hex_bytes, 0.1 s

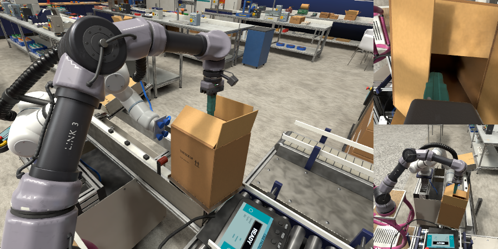R 105 408 673, 4 99 -12, 76 5 64, 0. Camera 1634, 2 55 83, 100 -4 0

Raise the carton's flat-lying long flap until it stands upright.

80578D78472B7FF803FFF
